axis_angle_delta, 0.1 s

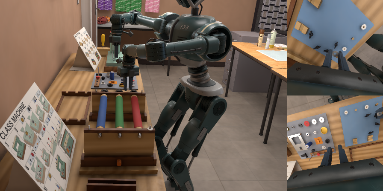R 350 -298 232, 0 1 -100, 33 94 1, 21. L 364 -64 106, 0 0 -100, -100 -6 0, 19. Base. Camera 921 1309 651, -40 -84 -37, -91 41 5

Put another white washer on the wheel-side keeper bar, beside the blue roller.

left position: 3.7 2.7 2.7; rotation: 0.00 0.00 1.00 12.3; gripper: 1.3
